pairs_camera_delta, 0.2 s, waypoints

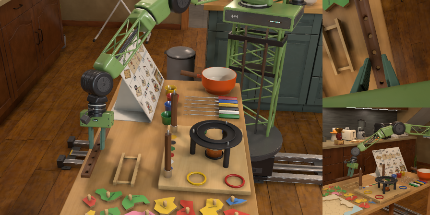R -231 150 1460, -3 98 21, -99 -5 9, 29. Base. Camera 885, 0 -87 -49

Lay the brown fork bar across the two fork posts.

position x=+45 y=-32 z=-21 rotation rx=+0.2 ry=+0.0 rz=-0.1 grip=-29 | base forward=+0 left=+0 turn_left=+0.0
